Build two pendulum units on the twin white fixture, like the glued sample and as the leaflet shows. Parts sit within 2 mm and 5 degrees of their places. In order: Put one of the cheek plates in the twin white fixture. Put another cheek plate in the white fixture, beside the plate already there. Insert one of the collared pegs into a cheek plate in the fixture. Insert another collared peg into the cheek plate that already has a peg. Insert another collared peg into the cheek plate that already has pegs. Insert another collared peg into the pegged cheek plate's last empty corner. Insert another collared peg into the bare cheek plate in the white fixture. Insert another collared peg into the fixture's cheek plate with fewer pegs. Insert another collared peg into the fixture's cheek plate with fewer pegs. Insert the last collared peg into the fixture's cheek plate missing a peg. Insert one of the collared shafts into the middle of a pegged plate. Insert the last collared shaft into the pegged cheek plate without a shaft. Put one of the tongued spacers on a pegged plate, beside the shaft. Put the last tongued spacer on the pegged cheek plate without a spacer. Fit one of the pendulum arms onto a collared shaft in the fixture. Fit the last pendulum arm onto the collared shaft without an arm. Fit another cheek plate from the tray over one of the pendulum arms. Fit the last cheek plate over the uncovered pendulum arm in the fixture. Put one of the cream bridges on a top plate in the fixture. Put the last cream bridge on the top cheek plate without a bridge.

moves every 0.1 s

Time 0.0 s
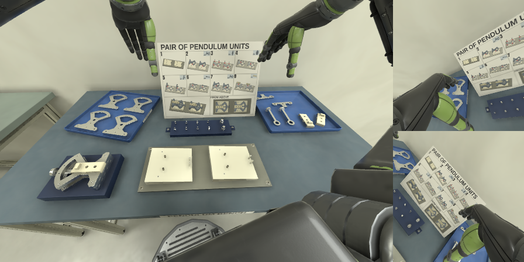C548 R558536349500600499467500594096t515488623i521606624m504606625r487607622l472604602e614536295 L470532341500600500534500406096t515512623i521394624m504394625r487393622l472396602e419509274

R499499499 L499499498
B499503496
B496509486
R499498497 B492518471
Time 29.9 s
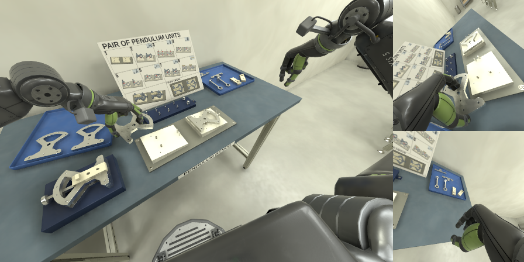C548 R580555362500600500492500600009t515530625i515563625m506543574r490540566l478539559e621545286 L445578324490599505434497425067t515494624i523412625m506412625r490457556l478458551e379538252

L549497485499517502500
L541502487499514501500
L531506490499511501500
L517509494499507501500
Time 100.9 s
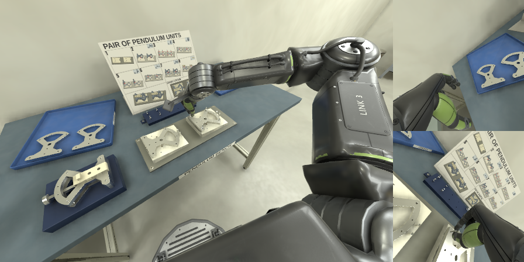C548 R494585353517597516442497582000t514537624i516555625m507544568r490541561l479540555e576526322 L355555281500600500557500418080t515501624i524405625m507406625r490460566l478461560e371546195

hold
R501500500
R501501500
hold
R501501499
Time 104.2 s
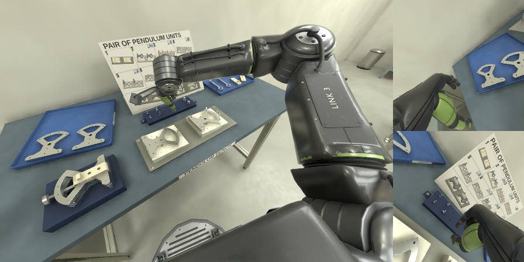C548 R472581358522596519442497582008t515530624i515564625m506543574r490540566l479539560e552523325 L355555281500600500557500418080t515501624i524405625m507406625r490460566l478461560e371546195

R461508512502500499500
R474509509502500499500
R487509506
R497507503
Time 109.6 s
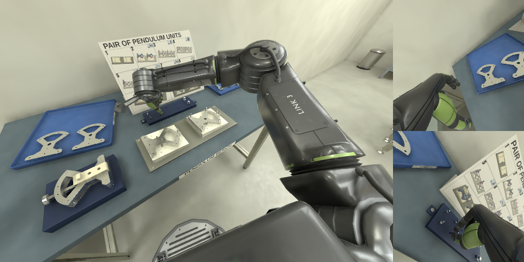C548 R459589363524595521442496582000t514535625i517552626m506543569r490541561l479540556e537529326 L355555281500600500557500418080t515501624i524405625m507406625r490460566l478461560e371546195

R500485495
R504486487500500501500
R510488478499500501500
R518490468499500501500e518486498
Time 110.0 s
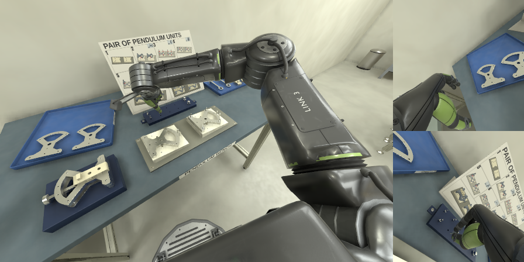C548 R460584358523595521442496581000t514535625i517552626m506543568r490541561l479540556e540525325 L355555281500600500557500418080t515501624i524405625m507406625r490460566l478461560e371546195

R525492459499500502500e523485497
R529494452498500502500t502507498i500499499r500500499l500500499e525487497
R530495450498500502500e523490497
R529495452498500502500e520489496
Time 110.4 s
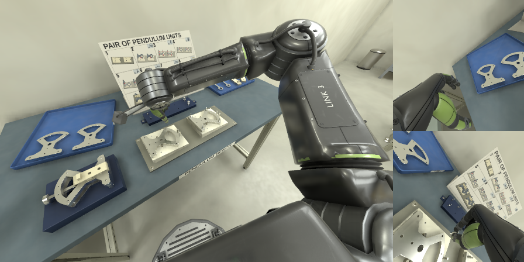C548 R471582339519596520442495581000t515535625i516552626m506543568r490541561l478540555e550520324 L355555281500600500557500418080t515501624i524405625m507406625r490460566l478461560e371546195

R528496455498500501500e517490495
R524498462498500501500e512493496
R519501470498500501500e508496498
R513505482
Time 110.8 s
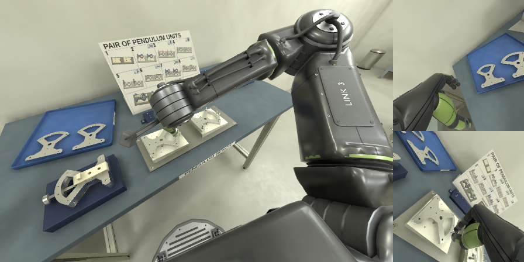C548 R481581322517597518442495581000t515535625i516552626m506543568r490541560l478540555e557517323 L355555281500600500557500418080t515501624i524405625m507406625r490460566l478461560e371546196

R508507492
R504505497
hold
hold
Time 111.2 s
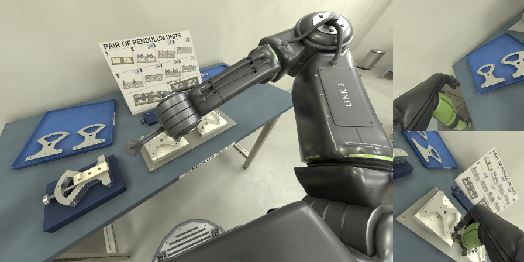C548 R483583320517597517442496581000t515535625i516552626m506543568r490541560l478540555e557518323 L355555281500600500557500418080t515501624i524405625m507406625r490460566l478461560e371546195

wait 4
R500500500
R500502500
R500504500
R500505500
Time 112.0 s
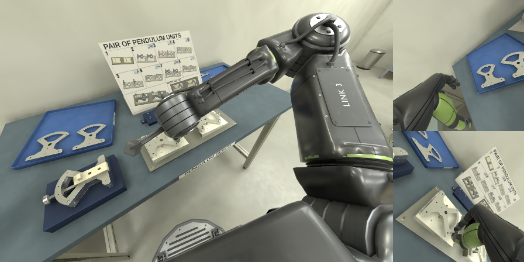C548 R482585320517597517442496581000t515535625i516552626m506543568r490541560l478540555e556518323 L355555281500600500557500418080t515501624i524405625m507406625r490460566l478461560e371546195

R500504500
R501502499
R501501499
hold
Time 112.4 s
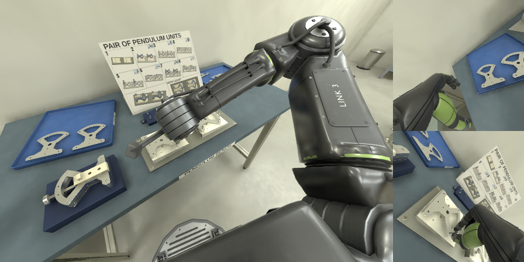C548 R482586320517597517442496581000t515535625i516552626m506543568r490541560l478540555e556519324 L355555281500600500557500418080t515501624i524405625m507406625r490460566l478461560e371546195

R501500500
hold
R501500500
hold
R501500500
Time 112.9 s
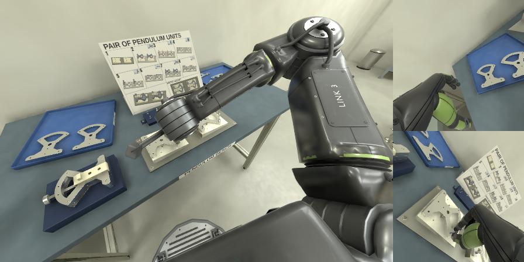C548 R482587320517597517442496581000t515535625i516552626m506543568r490541560l478540555e555519324 L355555281500600500557500418080t515501624i524405625m507406625r490460566l478461560e371546195

R501500499
R501500499
R501501500
R501501500
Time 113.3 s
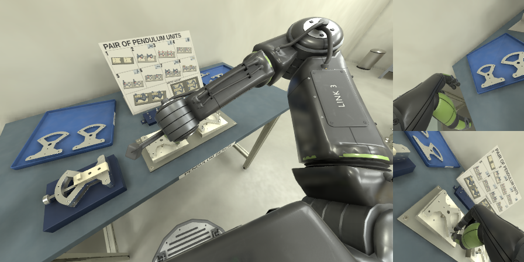C548 R482587320517597517442496581000t515535625i516552626m506543568r490541560l478540555e555520324 L355555281500600500557500418080t515501624i524405625m507406625r490460566l478461560e371546195

R501502500
R501502499
R501502499t500507498i500499499
hold
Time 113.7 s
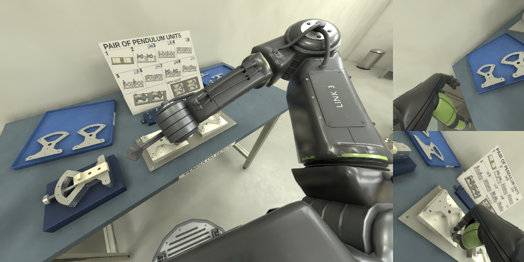C548 R482588320517597517442496581000t515535625i516552626m506543568r490541560l478540555e555520324 L355555281500600500557500418080t515501624i524405625m507406625r490460566l478461560e371546195

hold
hold
Rt500504499i500499500
Rt501500500i500501500
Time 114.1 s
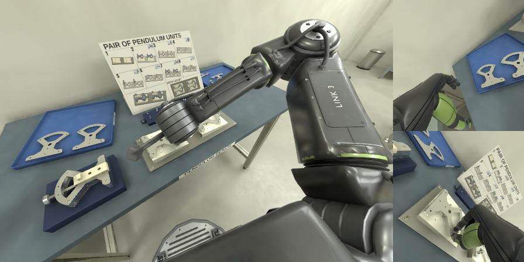C548 R482588320517597517442496581000t515535625i516552626m506543568r490541560l478540555e555520324 L355555281500600500557500418080t515501624i524405625m507406625r490460566l478461560e371546195

Rt500498500i500502501
Rt500496500i499504501
Rt500491500i498516501m500500502r500500501l500500501
Rt500494499i499511499m500500503r500500502l500500502
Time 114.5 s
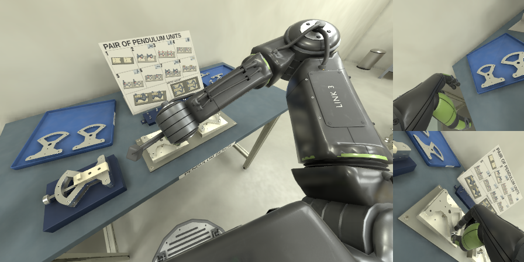C548 R482588320517597517442496581007t515530625i516558627m506543569r490541561l478540555e555520324 L355555281500600500557500418080t515501624i524405625m507406625r490460566l478461560e371546195

Rt500500499i499506499m500499503r500499503
Rt500503500m500500502r500499503l500500502
Rm500500502
Ri500499499r500500502l500500501
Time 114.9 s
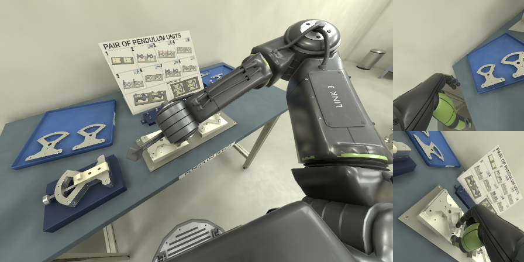C548 R482588320517597517442496581010t515529625i515565626m506543573r490540564l478540557e555520324 L355555281500600500557500418080t515501624i524405625m507406625r490460566l478461560e371546195

Rm500500502l501499502
hold
Rr500500501
R501496499
R500491498
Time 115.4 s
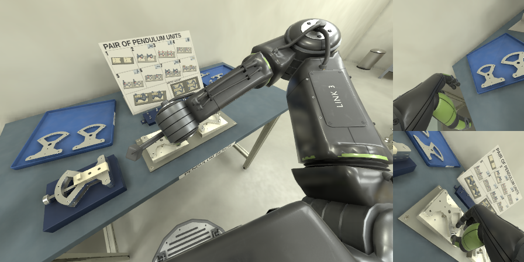C548 R482587320517597517442496581009t515529625i515564625m506543574r491540566l479539559e555520324 L355555281500600500557500418080t515501624i524405625m507406625r490460566l478461560e371546195

R497484500
R492479505
R487483515
R482492529500500499500e492500500
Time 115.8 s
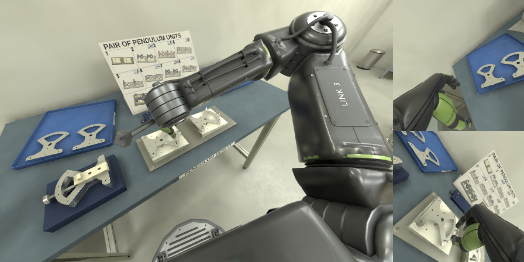C548 R477580324518597517442496581009t515529625i515564625m506543574r491540566l479539559e554518323 L355555281500600500557500418080t515501624i524405625m507406625r490460566l478461560e371546196

R479500540501500498500e487504502
R476503547e483508503
R474503550502500499500
R473503551502500498500
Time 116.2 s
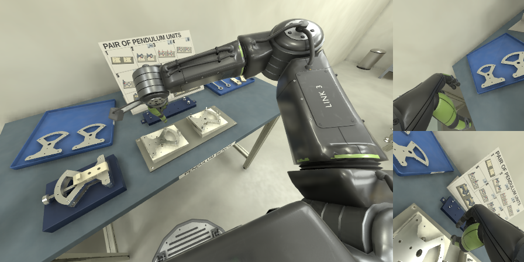C548 R466581345521596518442497582009t515529625i515564625m506543574r491540566l479539559e548520324 L355555281500600500557500418080t515501624i524405625m507406625r490460566l478461560e371546195

R474503550
R475504548502500499500e472513501
R478504542503500499500e472511499
R483505535e476511499
